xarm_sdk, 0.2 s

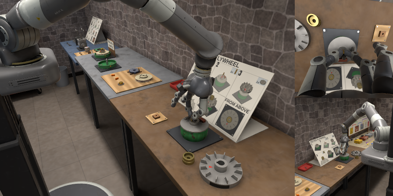R 604 -296 115, -11 11 -99, -2 99 11, 1, tips 0 -14 175, 30 95 176, 0 10 178, -30 105 172. Base. Camera 135 -928 606, 35 81 -47, 90 -43 -6
arm.set_servo_cartesian([603.8, -296.3, 114.8, 173.7, -6.1, -178.2])
arm.set_gripper_position(8)
arm.move_thumb(0.0, -14.3, 175.4)
arm.move_index(30.3, 94.6, 176.4)
arm.move_middle(0.0, 10.4, 177.6)
arm.move_ring(-30.3, 105.1, 172.2)
base.move(0.0, 0.0, 0.0)

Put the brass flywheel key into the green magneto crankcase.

arm.set_servo_cartesian([604.4, -296.9, 114.1, 173.8, -6.0, -178.1])
arm.set_gripper_position(0)
arm.move_thumb(0.0, -13.3, 175.4)
arm.move_index(30.3, 94.1, 175.9)
arm.move_middle(0.0, 7.4, 176.6)
arm.move_ring(-30.3, 106.1, 172.2)
base.move(0.2, 0.0, 0.0)
